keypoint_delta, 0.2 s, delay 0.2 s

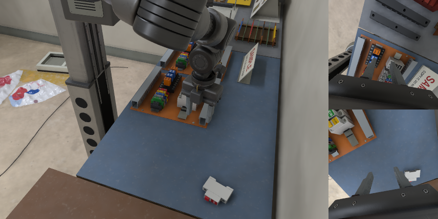R 113 554 608, 0 100 0, 85 0 -53, 58. L 192 541 1336, -1 100 -1, 99 1 -16, 39. Base. Camera 712, 0 66 75, 100 -1 0

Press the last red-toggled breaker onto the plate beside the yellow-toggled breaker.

R494519424493497559557495510 L499499498501500501501500501 B500500500
